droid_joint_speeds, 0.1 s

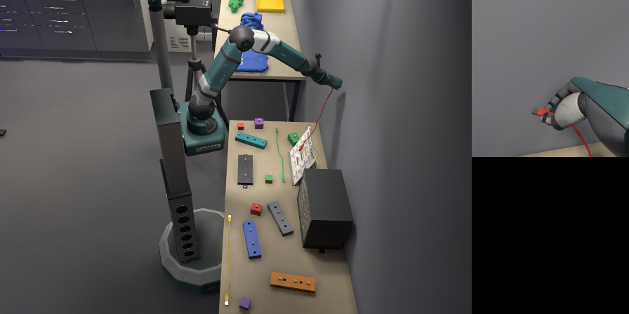R joints 0 24 102 3 60, 720 36 432, 42 52 -74, 72 -69 -7, 1, tips 16 36 124, 16 58 125, 7 45 62. Torso joints 836. Base. Camera -159 -1185 1423, 21 65 -73, 96 -29 2

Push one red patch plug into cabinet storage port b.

[0.00, -0.03, 0.03, -0.01, 0.00, 1.00, 0.000, 0.000, 0.000, 0.000, 0.000, 0.000, 0.000, 0.000, 0.000, 0.000, 0.000, 0.000, 0.00]
